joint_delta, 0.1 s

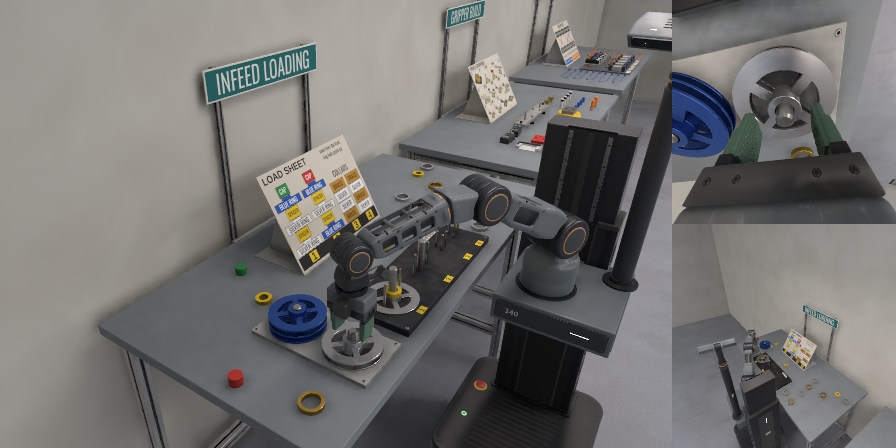R joints 28 54 50 0 77 -28, 597 -284 76, -1 1 -100, 0 100 1, 61. Torso joints 448. Base. Camera 1349 209 824, -72 -51 -48, -57 82 -1

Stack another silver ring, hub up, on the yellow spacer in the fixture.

R499507524500469501500 B500500500
